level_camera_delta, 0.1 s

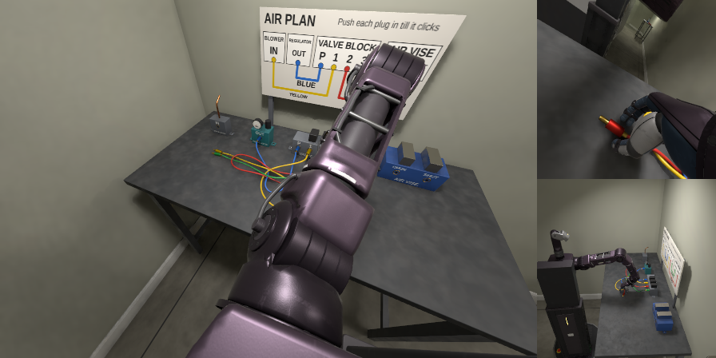R 173 517 363, 10 99 -6, -62 1 -78, 29, tips 13 18 104, 20 60 105, 5 60 105, -8 34 55, -18 33 50. Base. Head -71 48. Camera 532, 0 74 67, 100 0 0

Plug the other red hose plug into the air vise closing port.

R500503500500500500499t500500500m500500500r500500499l500500500 B500500500
